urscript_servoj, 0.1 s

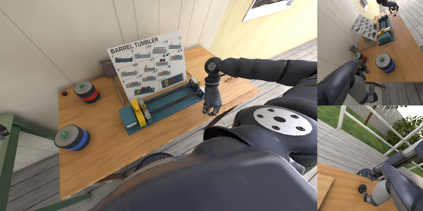R joints 64 88 -84 119 106 -99 -134, 257 -398 889, 0 0 -100, -97 26 0, 42, tips 15 18 124, 24 75 125, 6 75 125, -10 40 66, -21 39 60. L joints 56 99 -52 111 125 -67 -52, 390 401 1041, 0 0 -100, -50 87 0, 21, tips 17 -22 106, 17 -73 107, 6 -43 74, -10 -40 66, -22 -39 59. Torso joints 690. Base. Camera 112 -29 1387, 47 -22 -85, -43 -90 0
servoj([1.1207, 1.5298, -1.4670, 2.0705, 1.8510, -1.7263, -2.3449]) # right
rq_move(144) # right
set_thumb([0.015, 0.018, 0.124]) # right
set_index([0.024, 0.075, 0.125]) # right
set_middle([0.006, 0.075, 0.125]) # right
set_ring([-0.010, 0.040, 0.066]) # right
set_little([-0.021, 0.039, 0.060]) # right
servoj([0.9821, 1.7359, -0.9134, 1.9419, 2.1753, -1.1741, -0.9053]) # left
rq_move(198) # left
set_thumb([0.017, -0.022, 0.106]) # left
set_index([0.017, -0.073, 0.107]) # left
set_middle([0.006, -0.043, 0.074]) # left
set_ring([-0.010, -0.040, 0.066]) # left
set_little([-0.022, -0.039, 0.059]) # left
set_torso([0.690])
set_base([0.000, 0.000, 0.0000])

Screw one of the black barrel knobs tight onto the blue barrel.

servoj([1.1004, 1.5115, -1.4790, 2.0440, 1.8313, -1.7020, -2.3598]) # right
rq_move(145) # right
set_ring([-0.010, 0.040, 0.067]) # right
set_little([-0.021, 0.039, 0.059]) # right
servoj([0.9820, 1.7340, -0.9122, 1.9414, 2.1737, -1.1751, -0.9033]) # left
set_thumb([0.016, -0.021, 0.106]) # left
set_index([0.017, -0.073, 0.108]) # left
set_little([-0.021, -0.039, 0.059]) # left
set_base([0.000, 0.000, -0.0001])
